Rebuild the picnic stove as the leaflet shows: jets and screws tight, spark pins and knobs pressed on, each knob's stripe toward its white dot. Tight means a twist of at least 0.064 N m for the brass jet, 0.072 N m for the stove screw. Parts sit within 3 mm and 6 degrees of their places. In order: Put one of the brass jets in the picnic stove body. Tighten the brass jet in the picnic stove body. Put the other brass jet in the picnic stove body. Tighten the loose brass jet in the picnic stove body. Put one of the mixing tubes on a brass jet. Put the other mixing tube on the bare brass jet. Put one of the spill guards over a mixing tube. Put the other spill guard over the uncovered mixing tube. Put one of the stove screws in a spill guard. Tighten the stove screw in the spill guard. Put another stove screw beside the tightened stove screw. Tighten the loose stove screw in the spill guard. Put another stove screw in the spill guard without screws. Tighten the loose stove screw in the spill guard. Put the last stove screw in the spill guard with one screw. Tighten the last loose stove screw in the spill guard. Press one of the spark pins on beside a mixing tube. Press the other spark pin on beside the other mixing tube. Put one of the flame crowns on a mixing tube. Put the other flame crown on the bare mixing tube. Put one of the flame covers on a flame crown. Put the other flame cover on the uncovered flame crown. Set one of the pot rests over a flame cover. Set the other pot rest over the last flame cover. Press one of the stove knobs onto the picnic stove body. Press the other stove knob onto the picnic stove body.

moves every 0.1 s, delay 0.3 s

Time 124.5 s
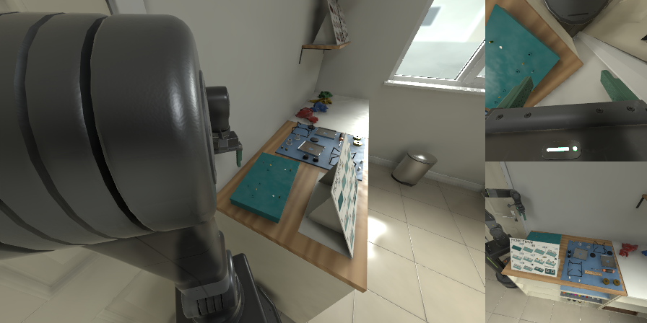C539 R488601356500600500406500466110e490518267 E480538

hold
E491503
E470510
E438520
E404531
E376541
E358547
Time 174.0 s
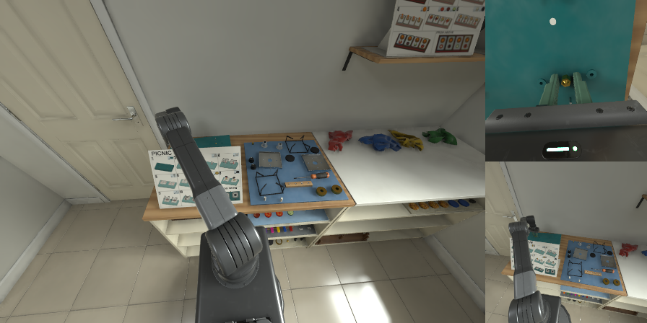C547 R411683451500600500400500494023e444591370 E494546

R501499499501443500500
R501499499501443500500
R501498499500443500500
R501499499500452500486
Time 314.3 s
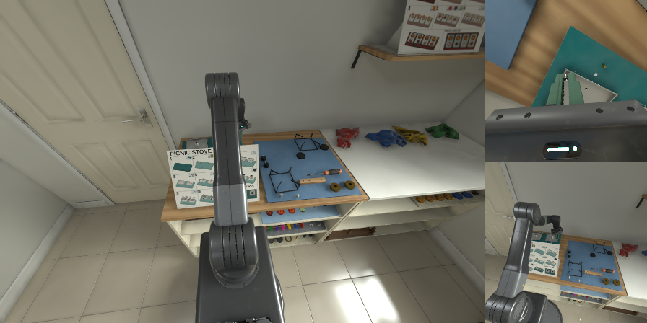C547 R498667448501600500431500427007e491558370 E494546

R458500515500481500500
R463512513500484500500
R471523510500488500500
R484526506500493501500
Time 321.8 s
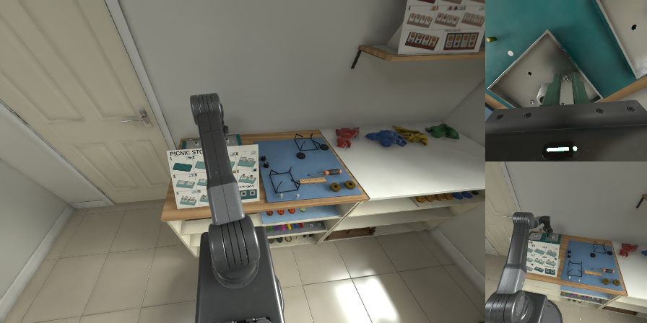C547 R469681459500600500408500538017e474577378 E494546

R500499499500440500500
R501499499500440500500
R500499499500440500500
R500499499500440500500
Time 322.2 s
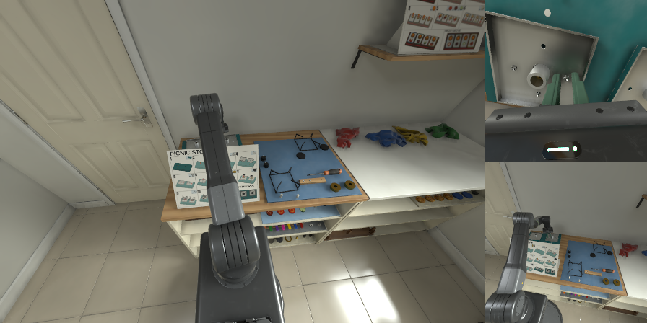C547 R469681459500600500412500452017e474577378 E494546

R500499499500440500500
R501499499500440500500
R501499499500440500500
R500499499500440500500
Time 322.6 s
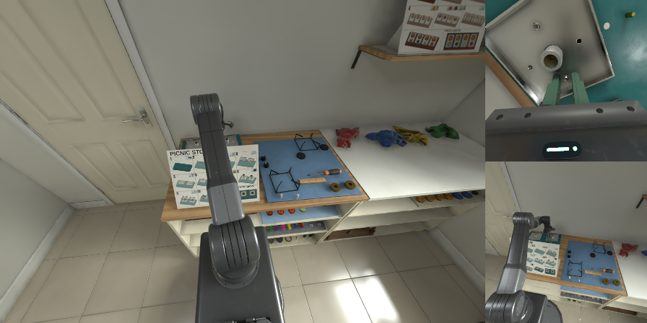C547 R469681459500600500493500400017e474577378 E494546

R500499499500440500500
R500500499500439500500
R501500500500439500500
R500499500501453500483
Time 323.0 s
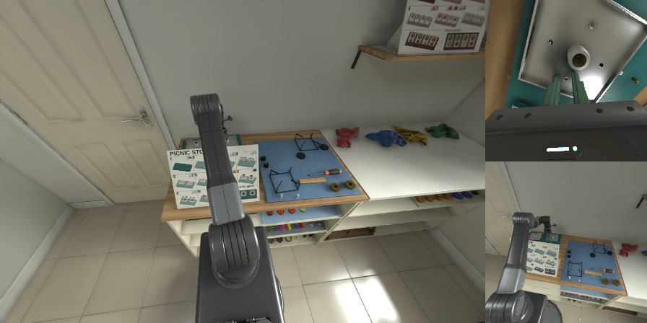C547 R469681459500600500573500431017e474577378 E494546

R500499499501477500500
hold
R501499499
hold
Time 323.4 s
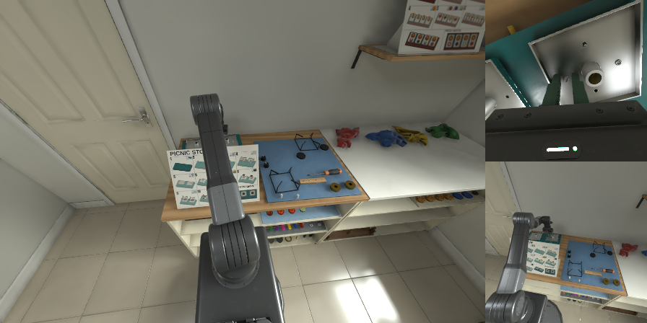C547 R469681459500600500600500499017e474577378 E494546

hold
R501499499500513500500
R501499499500537500500
R501499499500554500500
R501499499500559500500
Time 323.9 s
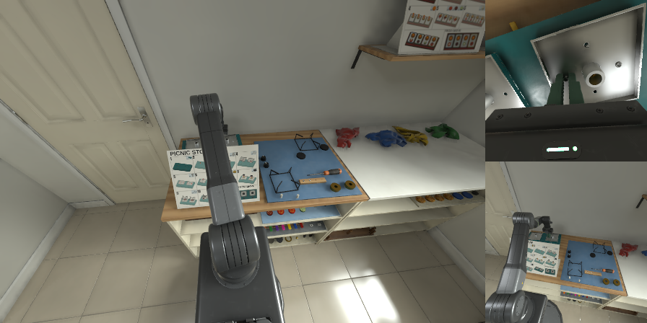C547 R469681459500600500600500499008e474577378 E494546

R500499499500560500500
R500499499500560500500
R500499499500560500500
R501499499500560500500
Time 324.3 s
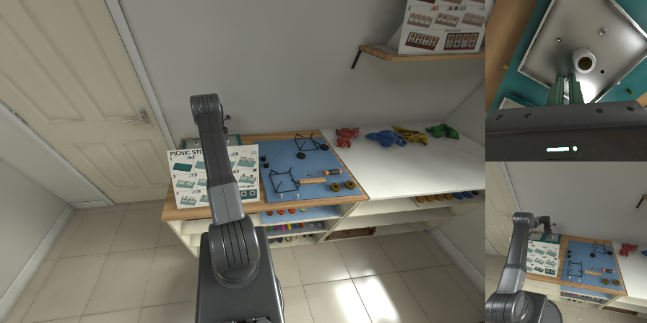C547 R469681459500600500571500429008e474577378 E494546

R501499499501560500500
R501499499501561500500
R500499499500561500500
R500499499500560500500
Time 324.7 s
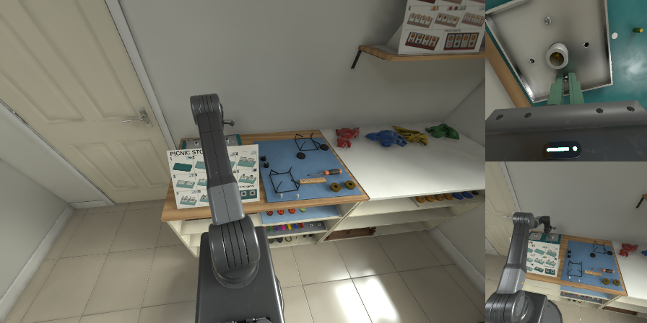C547 R469681459500600500501500400008e474577378 E494546

R500499499500560500500
R501499499500560501500
R501499500501560501500
R501499500500560500500
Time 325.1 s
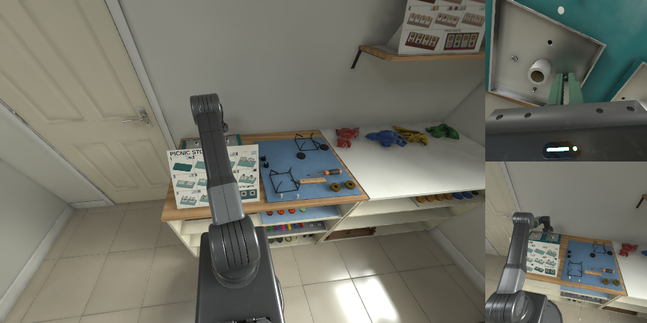C547 R469681459501600500416501445008e474577378 E494546

R501499500500560500500
R501499499500560500500
R501499499501560500500
R501499499501560500500
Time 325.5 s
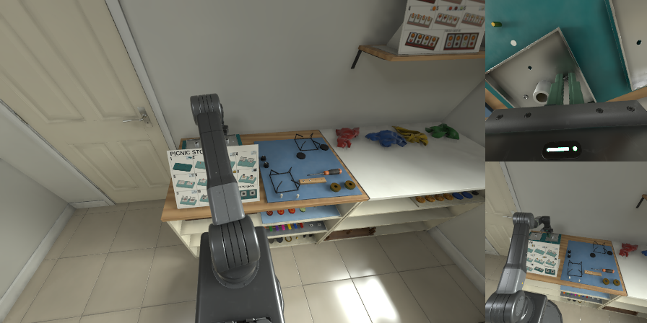C547 R469681459500600499405500531008e474577378 E494546

R501499499500560500500
R501499499500561500500
R501499499500561500500
R501499499500560500500
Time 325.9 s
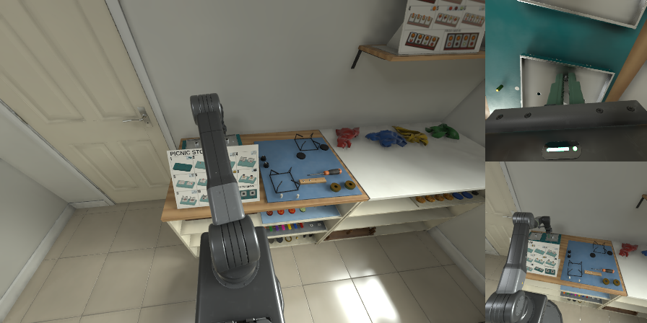C547 R469681459500600500463500593008e474577378 E494546

R501499499500560500500
R501499499500560500500
R501499499500547500500
R501499499500523500500
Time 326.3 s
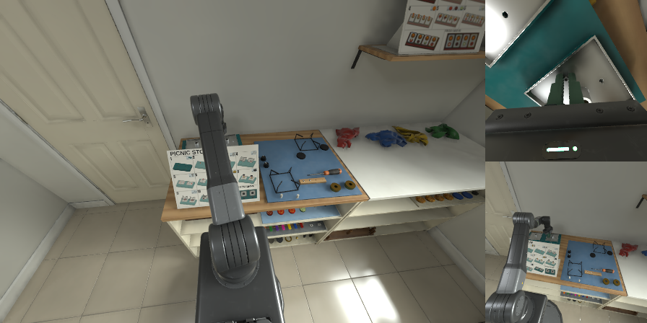C547 R469682459500600500550500587008e475577378 E494546

hold
hold
R501499499500500499514
R501499499500500499509
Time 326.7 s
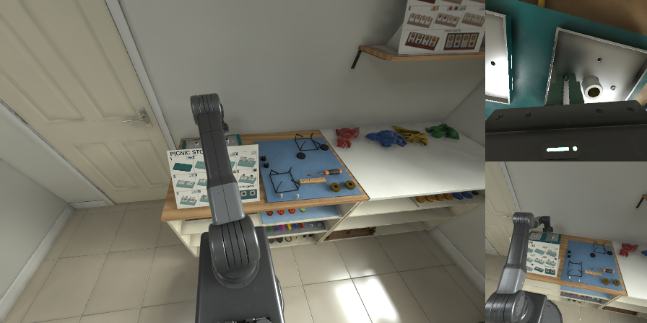C547 R469682459500600500587500549008e475577378 E494546

R501499499500500500500
hold
R500499499500496500500
R500499499500475500500
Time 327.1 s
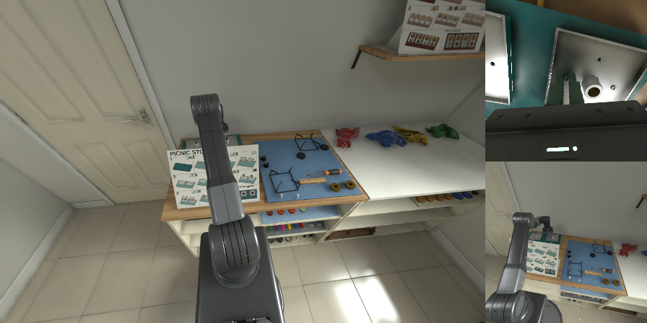C547 R469682459500600500587500549011e474577378 E494546

R500499499500453500500
R500499499500442500500
R500499499500440500500
R500499499500440500500
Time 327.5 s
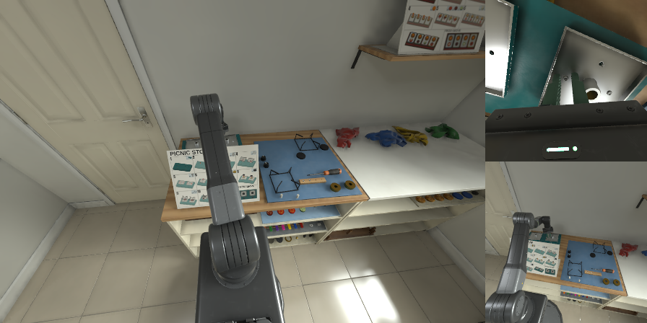C547 R469681459500600500573500569017e474577378 E494546

R501499499500440500500
R501499499500440500500
R501499499500440500500
R500499499500440500500
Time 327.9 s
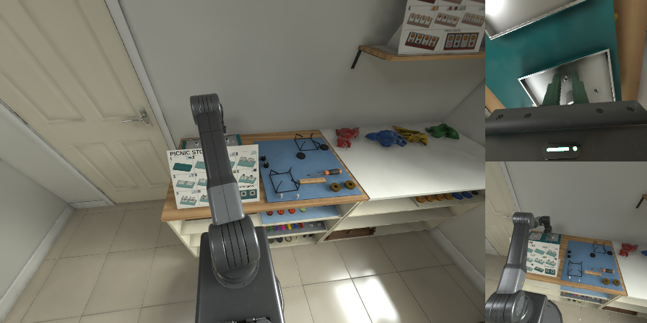C547 R469681459500600500504500600017e474577378 E494546

R500499499500440500500
R500499499500440500500
R501499499500440500500
R501499499500440500500
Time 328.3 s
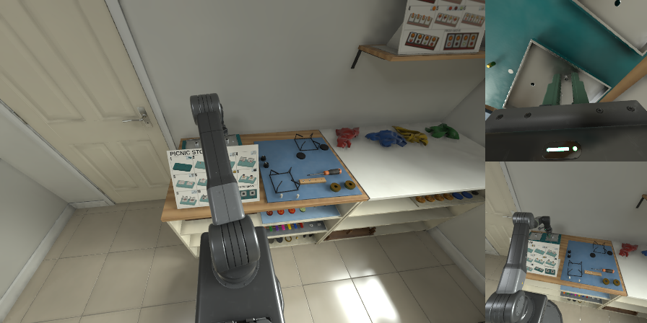C547 R469681459500600500418500558017e474577378 E494546

R500499499500440500500
R500499499500440500500
R500500499500439500500
R501500499500439499500
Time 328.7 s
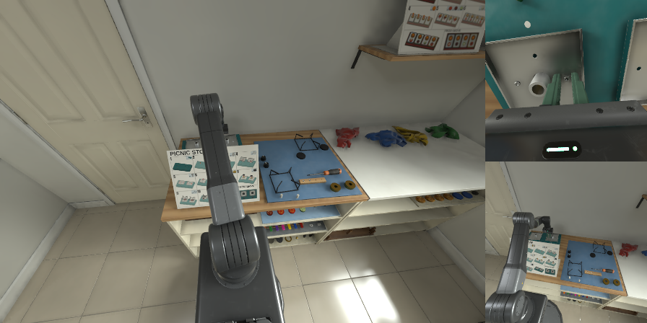C547 R469681459500600500404500473017e474577378 E494546

R501499499500440499500
R500499499500440500500
R500499499500440500500
R500499499500440500500
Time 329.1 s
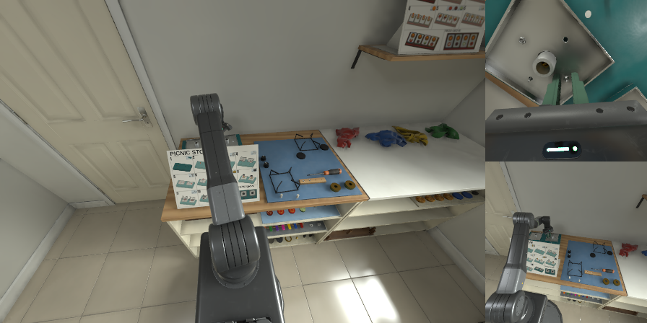C547 R469682459500600500461500408017e474577378 E494546

R500499499500440500500
R501499499500440500500
R501499499500440500500
R500499499500440500500
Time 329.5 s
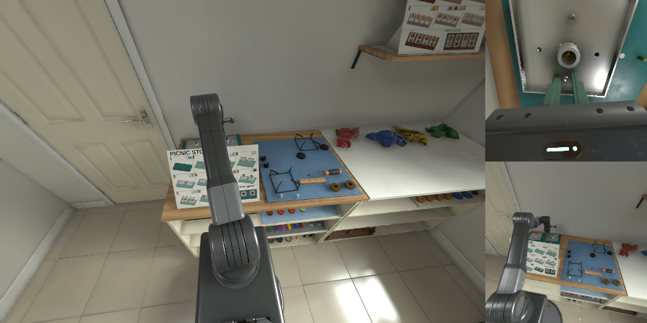C547 R469681459500600500546500411017e474577378 E494546

R500499499500444500483
R500499499500464500500
hold
hold
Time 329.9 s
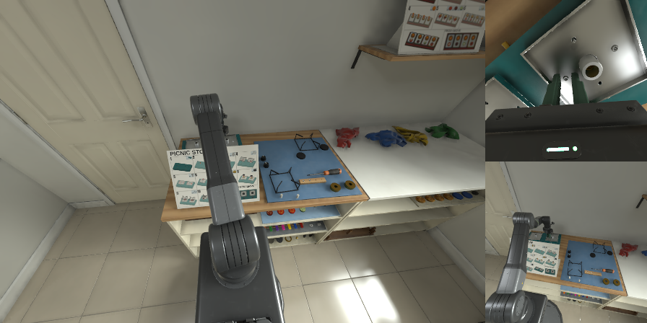C547 R469682459500600500598500479017e474577378 E494546

hold
hold
R501499500500504500500
R501499500500524500500
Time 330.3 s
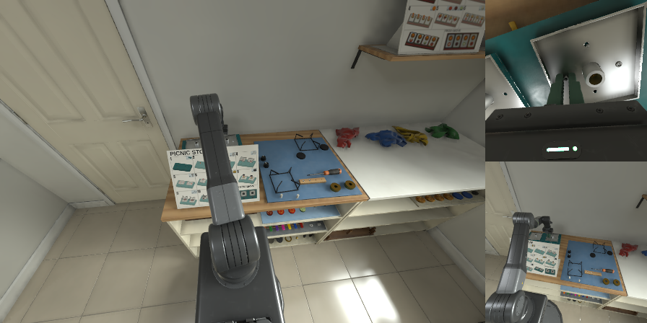C547 R469681459501600500600499500008e474577378 E494546

R501499499501547500500
R501499499501558500500
R501499499500560500500
R501499499500560500500
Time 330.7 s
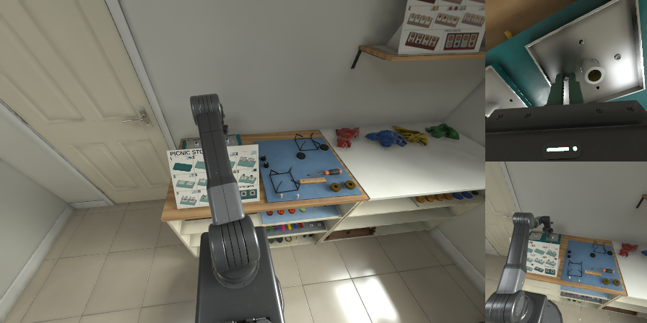C547 R469681459500600499597499477007e474578378 E494546

R501499499500560500500
R501499499500560500500
R501499499500560500500
R501499499500560500500
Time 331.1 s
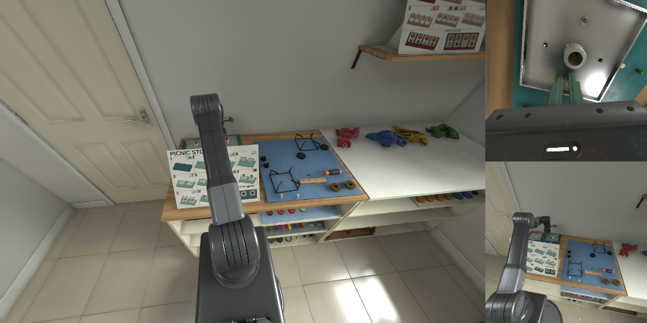C547 R469682459500600500543500410007e474577378 E494546

R501499499500560500500
R501499499500560500500
R501499499500560500500
R501499499500560500500
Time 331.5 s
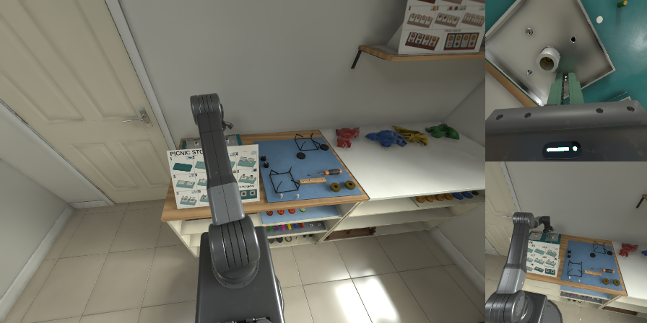C547 R469682459500600500458500409007e474577378 E494546

R501499499500560500500
R501499499500561500500
R501499499500561500500
R501499499500560500500
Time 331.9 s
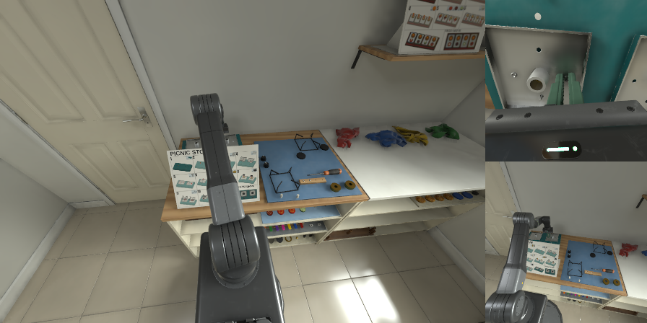C547 R469682459500600500403500476007e474577378 E494546

R501499499500560500500
R501499499500560500500
R501499499500560500500
R501499499500560500500
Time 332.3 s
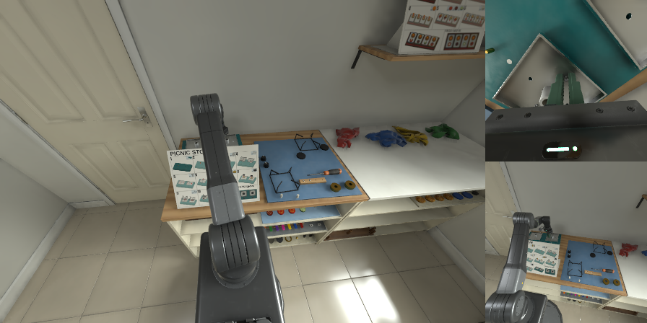C547 R469682459500600500414500551007e474577378 E494546

R501499499500560500500
R501499499500560500500
R501499499500560500500
R501499499500560499500
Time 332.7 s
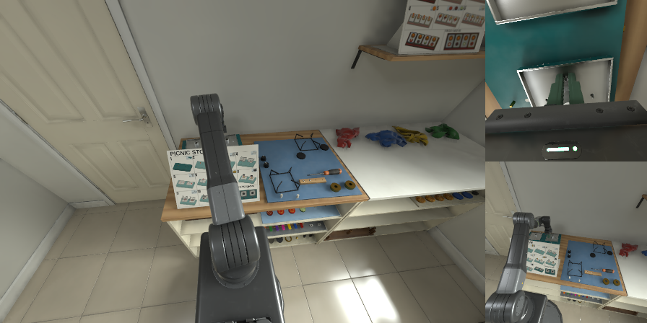C547 R469682459500600500496500600007e475577378 E494546

R501499499500556499500
R501499499501536500500
hold
R501499499500502500500
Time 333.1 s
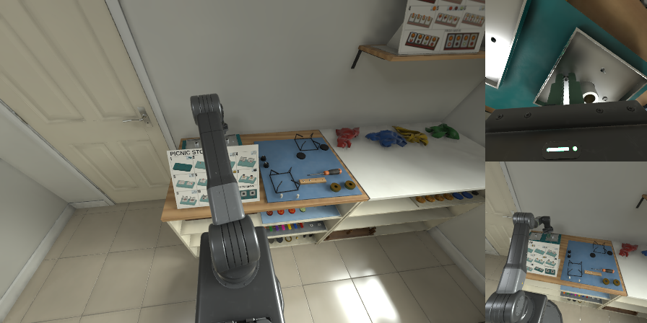C547 R469682459500600499575500566007e475577378 E494546

hold
hold
R501499499500500500514
R501499499500500500509
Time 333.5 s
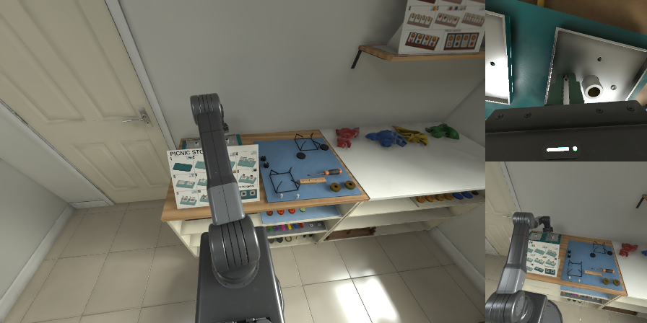C547 R469682459500600500587500549007e475577378 E494546

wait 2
R500499499500496500500
R500499499500475500500
R500499499500453500500
R500499499500442500500
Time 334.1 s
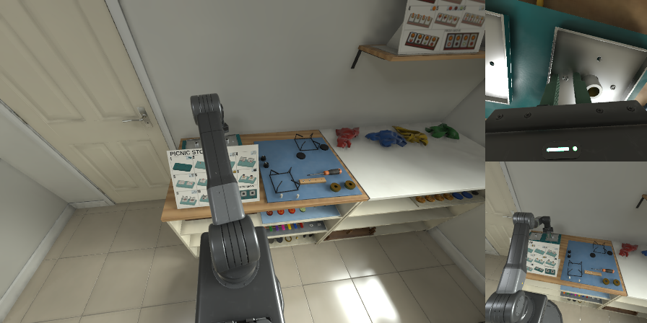C547 R469682459500600500587500549021e475577378 E494546

R500499499500440500500
R500499499500440500500
R500499499500440500500
R500500499500440500500
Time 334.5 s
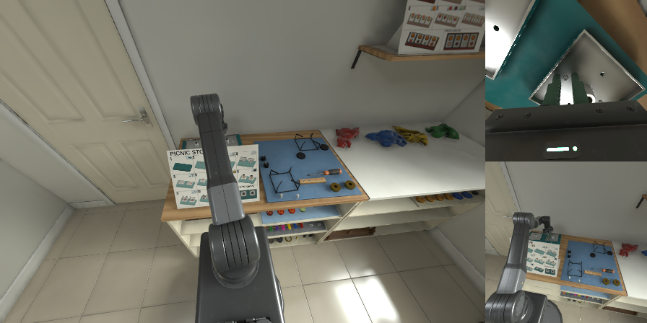C547 R469682459500600500547500588016e474577378 E494546

R501499500500440500500
R501499499500440500500
R501499499500440500500
R500499499500440500500
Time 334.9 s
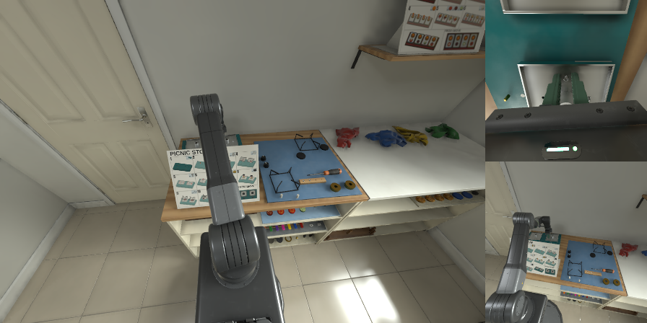C547 R469682459500600500472500596016e474577378 E494546

R500499499500439500500
R500499499500439500500
R500499499500440500500
R501499499500440500500
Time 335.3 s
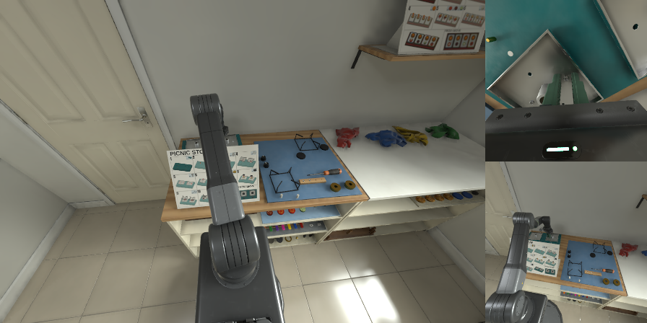C547 R469682459500600500404500528016e474577378 E494546

R501499499500440500500
R501499499500440500500
R500499499500440500500
R500500499500440500500
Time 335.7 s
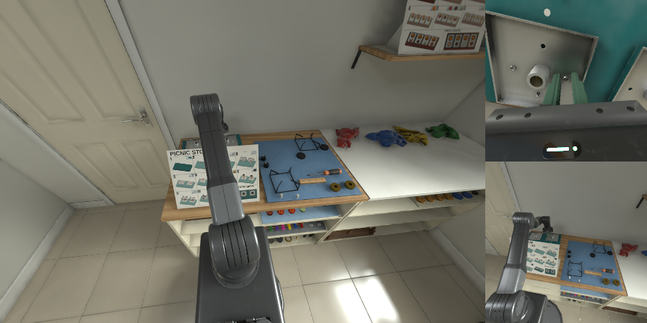C547 R469682459500600500412500452016e474577378 E494546

R500499499500440500500
R500499499500440500500
R500499499500440500500
R501499499500440500500
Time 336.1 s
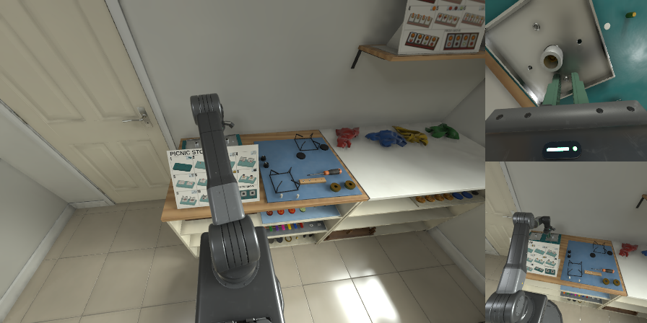C547 R469682459500600500493500400016e474577378 E494546

R501499499501440500500
R501499499501440500500
R500499499500444500483
R500499500500464500500
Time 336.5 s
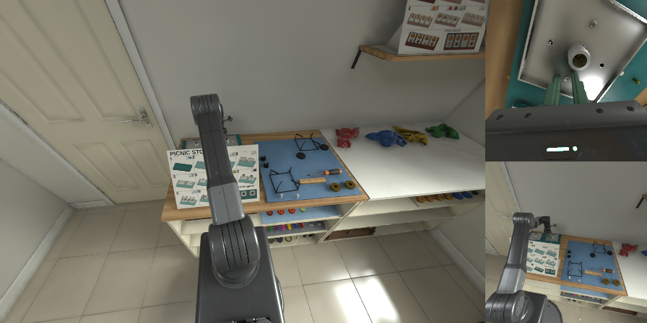C547 R469682459500600499573499431016e474578378 E494546

R500499499500486500500
hold
hold
R501499499
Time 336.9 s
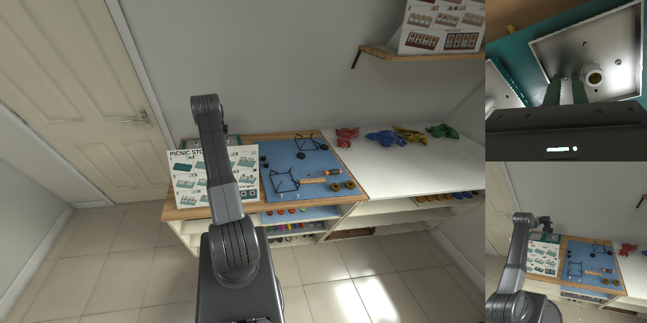C547 R469682459500600500600500499016e474577378 E494546

R501499499500505500500
R501499499500525500500
R501499499500547500500
R501499499500558500500
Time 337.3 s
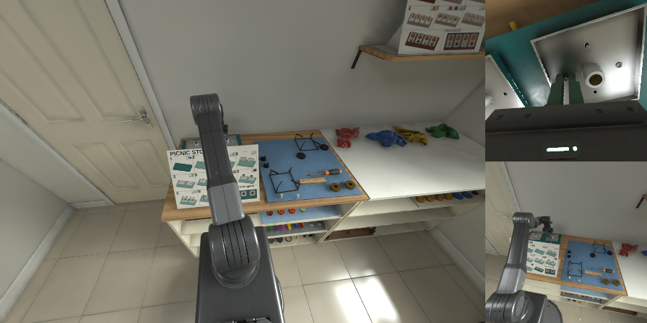C547 R469682459500600500600500501007e474577378 E494546

R501499499500560500500
R501499499500560500500
R501499499500560500500
R500499499500560500500
